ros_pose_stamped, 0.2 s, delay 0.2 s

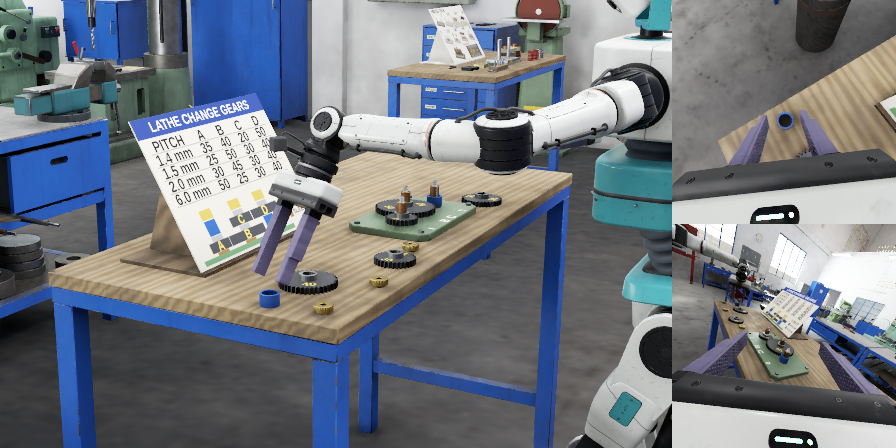R 366 -179 1036, 56 82 -7, 81 -54 22, 128. L 503 640 917, 18 45 -87, 93 -37 0, 56. Base. Camera -395 2007 1441, 48 -84 -26, -87 -50 0
right_pose: {position: {x: 0.3660, y: -0.1791, z: 1.0356}, orientation: {x: -0.605, y: -0.410, z: -0.635, w: 0.249}}
right_gripper: {position: 0.1280}
left_pose: {position: {x: 0.5029, y: 0.6399, z: 0.9170}, orientation: {x: -0.801, y: -0.543, z: -0.209, w: 0.142}}
left_gripper: {position: 0.0562}
base: {forward: 0.0000, left: 0.0000, turn_left: 0.000}

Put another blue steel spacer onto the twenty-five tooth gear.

right_pose: {position: {x: 0.3661, y: -0.1788, z: 1.0356}, orientation: {x: -0.605, y: -0.410, z: -0.635, w: 0.249}}
left_pose: {position: {x: 0.5056, y: 0.6475, z: 0.8850}, orientation: {x: -0.801, y: -0.542, z: -0.209, w: 0.141}}
